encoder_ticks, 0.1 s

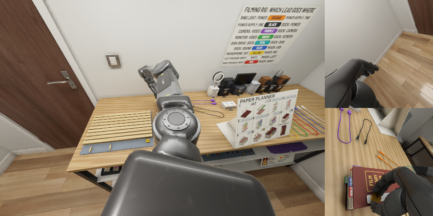R joints 87 77 -124 39 -74 102 -21, 184 -726 87, -1 0 -100, -93 38 0, 18, tips 14 29 124, 23 62 126, 7 62 126, -9 41 58, -21 41 52. L joints 29 119 20 117 120 -86 33, 271 340 515, 0 0 -100, -100 0 0, 96, tips 15 12 123, 21 -106 124, 4 -106 125, -13 -107 122, -28 -104 102. Torso joints 345. Base. Head -77 44. Camera 12 -81 621, 15 -70 -69, -97 -22 1
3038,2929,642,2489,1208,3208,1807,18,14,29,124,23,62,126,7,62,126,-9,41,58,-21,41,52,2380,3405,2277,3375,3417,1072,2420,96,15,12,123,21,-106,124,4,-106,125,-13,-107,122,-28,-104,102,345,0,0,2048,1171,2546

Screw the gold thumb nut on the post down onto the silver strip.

2973,2891,658,2373,1305,3232,1840,3,17,33,123,23,60,125,6,58,124,-10,42,57,-21,41,54,2380,3405,2277,3375,3417,1072,2420,96,15,12,123,21,-106,124,4,-106,125,-13,-107,122,-28,-104,102,345,0,0,2048,1171,2546
